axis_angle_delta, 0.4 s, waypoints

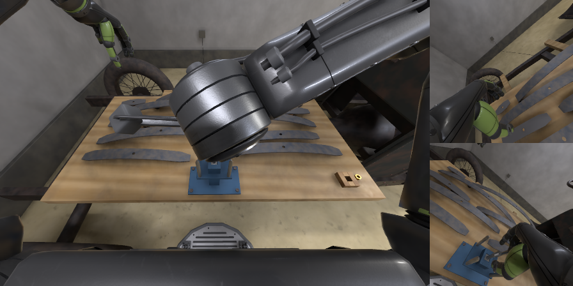R 299 6 195, 2 -2 -100, 100 -4 2, 23, tips 15 20 124, 15 73 125, 6 44 68, -10 40 61, -22 40 54. L 573 280 281, 0 0 -100, -100 -1 0, 63, tips 15 -8 124, 24 -86 125, 6 -86 125, -10 -40 66, -21 -39 60. Base. Head 0 52. Camera 97 2 468, 61 0 -79, 0 -100 0

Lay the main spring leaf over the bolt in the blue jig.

right position: 3.3 -0.9 3.1; rotation: 0.20 0.52 0.83 3.5; gripper: 2.5; thumb: 0.0 -0.2 0.0; index: 0.0 0.1 0.0; middle: 0.0 0.0 0.6; ring: 0.0 0.0 0.4; little: 0.1 -0.1 0.5
left position: 0.0 -0.1 0.0; rotation: 0.99 -0.14 -0.03 0.1; thumb: 0.0 0.0 0.0; index: -0.1 0.0 0.0; middle: 0.0 0.0 0.0; ring: 0.0 0.0 0.0; little: 0.0 0.0 0.0
